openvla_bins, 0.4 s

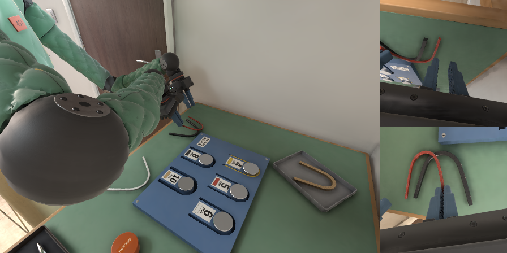R -43 -16 796, 42 69 59, -30 72 -62, 3. L 2 -102 881, 44 88 19, 64 -46 61, 18. Camera 500, -1 -81 -59

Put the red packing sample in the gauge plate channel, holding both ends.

128 128 128 128 128 128 0 126 161 135 127 129 127 43
